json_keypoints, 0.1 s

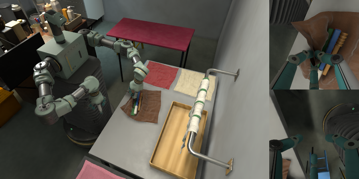R 376 -196 834, 0 0 -100, -76 65 0, 59, tips 0 -38 147, 33 19 147, -33 19 147. L 546 -11 843, -25 -5 -97, 48 86 -17, 2, tips 0 8 147, 6 -4 147, -10 -5 147. Base. Camera 922 -730 1769, -31 61 -73, 91 41 -4
{"right": {"points": [376.6, -196.1, 954.0, 406.4, -221.5, 833.8, 346.0, -170.1, 834.2], "thumb": [0.0, -37.6, 146.8], "index": [32.8, 18.7, 146.7], "middle": [-32.5, 18.8, 146.8]}, "left": {"points": [576.1, -4.8, 958.7, 550.9, -2.1, 841.0, 540.6, -20.7, 844.7], "thumb": [0.0, 8.1, 146.5], "index": [6.0, -4.0, 147.4], "middle": [-9.5, -5.5, 146.6]}, "base": [0.0, 0.0, 0.000]}

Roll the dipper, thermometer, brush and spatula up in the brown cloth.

{"right": {"points": [377.2, -196.4, 953.7, 407.0, -221.7, 833.5, 346.5, -170.3, 833.9], "thumb": [0.0, -37.7, 146.8], "index": [32.9, 18.8, 146.6], "middle": [-32.9, 18.6, 146.7]}, "left": {"points": [580.9, -5.8, 958.9, 555.4, -3.6, 841.3, 545.7, -21.0, 844.8], "thumb": [0.0, -2.4, 140.7], "index": [-9.8, 5.0, 137.5], "middle": [4.4, 2.5, 137.7]}, "base": [-3.0, 0.1, 0.000]}
